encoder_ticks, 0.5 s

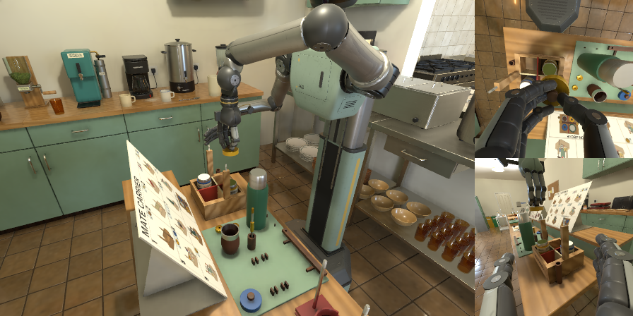R joints -21 36 13 111 -53 28 115, 448 -199 188, 50 87 -3, 87 -50 -1, 126, tips 0 -75 145, 23 74 147, 0 74 147, -23 74 147. L joints 119 15 -114 99 -70 25 83, 516 52 283, 0 0 -100, -2 100 0, 13, tips 0 14 145, 23 -5 144, 0 -17 148, -23 -5 144. Torso joints 772. Base. Camera 851 810 682, -38 -79 -48, -90 43 0
1812,2453,2196,3315,1443,2362,3359,126,0,-75,145,23,74,147,0,74,147,-23,74,147,3401,2222,749,3173,1250,2332,2992,13,0,14,145,23,-5,144,0,-17,148,-23,-5,144,772,0,0,2048

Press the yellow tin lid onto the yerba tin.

1811,2453,2198,3318,1443,2362,3361,126,0,-75,145,23,74,147,0,74,147,-23,74,147,3270,2183,712,3153,1316,2210,3002,0,0,2,140,23,-5,143,0,1,141,-23,-5,144,771,0,0,2048
